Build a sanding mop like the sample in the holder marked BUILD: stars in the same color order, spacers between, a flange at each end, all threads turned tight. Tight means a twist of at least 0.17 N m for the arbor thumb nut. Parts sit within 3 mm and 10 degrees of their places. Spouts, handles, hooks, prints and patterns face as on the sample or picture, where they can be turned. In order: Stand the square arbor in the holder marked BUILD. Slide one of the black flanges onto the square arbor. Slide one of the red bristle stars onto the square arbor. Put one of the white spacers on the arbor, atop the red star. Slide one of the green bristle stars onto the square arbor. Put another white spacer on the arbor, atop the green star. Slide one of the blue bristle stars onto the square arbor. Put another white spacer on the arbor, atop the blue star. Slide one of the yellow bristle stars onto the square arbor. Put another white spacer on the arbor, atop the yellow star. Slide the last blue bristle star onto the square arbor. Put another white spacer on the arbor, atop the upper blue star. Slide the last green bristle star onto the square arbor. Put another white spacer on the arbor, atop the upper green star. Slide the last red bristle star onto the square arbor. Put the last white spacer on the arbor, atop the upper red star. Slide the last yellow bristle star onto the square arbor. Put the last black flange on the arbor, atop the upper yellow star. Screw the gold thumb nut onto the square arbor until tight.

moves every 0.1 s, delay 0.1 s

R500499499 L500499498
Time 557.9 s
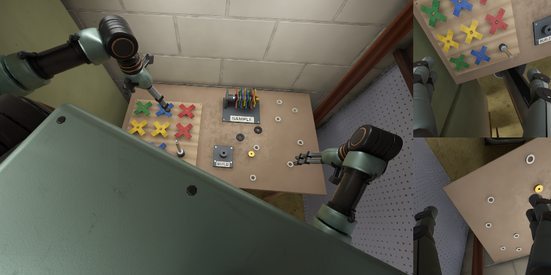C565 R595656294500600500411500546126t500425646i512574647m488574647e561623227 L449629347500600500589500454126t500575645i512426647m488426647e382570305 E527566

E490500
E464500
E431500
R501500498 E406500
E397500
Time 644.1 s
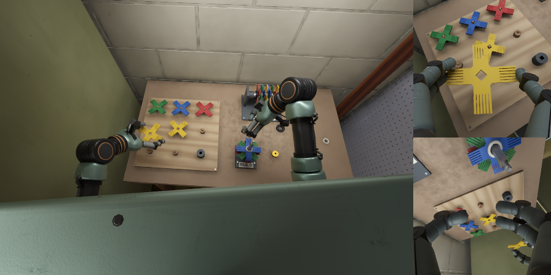C565 R537653335462592505462489408035t500473630i512525630m488525630e567623257 L445659330534573559581508442091t500557646i512455647m488443646e423620216 E496566

L507479481500493500500
L504489490
hold
hold
hold
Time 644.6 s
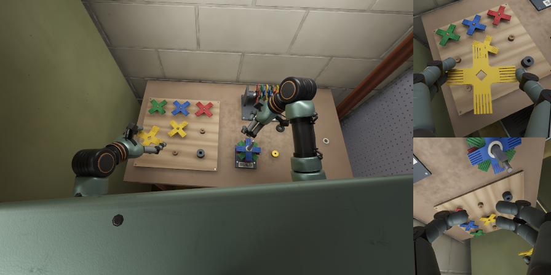C565 R537653336462592505462489408035t500473630i512525630m488525630e567623258 L448649321528573562587508452091t500557646i512455647m488443646e431618206 E496566

hold
hold
B500497497
B501488486
B502475470
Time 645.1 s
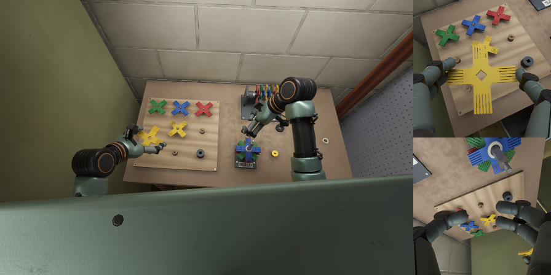C565 R537653336462592505462489408035t500473630i512525630m488525630e567623258 L448650321529573562587507451091t500557646i512455647m488443646e431618206 E496566

R504500500500501501500 B502461455
B501450443
R508501499500500501500 B501443434
B501440429
B501441430
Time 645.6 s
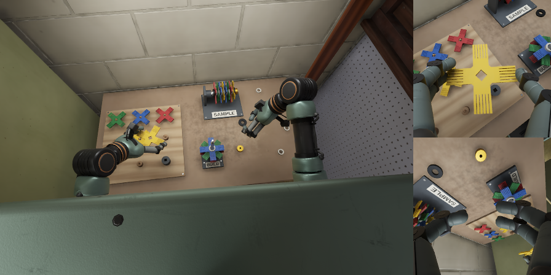C566 R537653335462592505461489408035t500473630i512525630m488525630e564623258 L448649321528573562587508451091t500557646i512455647m488443646e429618203 E496566

B501446436
B501455446
B501466458
B501478474
B501492490
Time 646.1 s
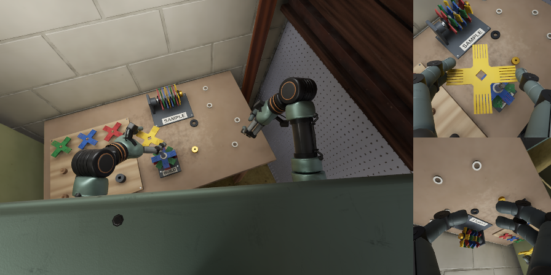C565 R536653335461592505462488408035t500473630i512525630m488525630e564623257 L447649321528573562587508451091t500557646i512455647m488443646e427617205 E496566

hold
hold
hold
hold
hold
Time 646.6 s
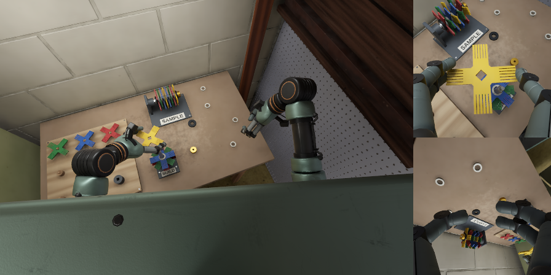C565 R537653336462592505461489408035t500473630i512525630m488525630e569623257 L448650321529573562587507451091t500557646i512455647m488443646e432618206 E496566

hold
hold
hold
hold
R498507499 L503502492
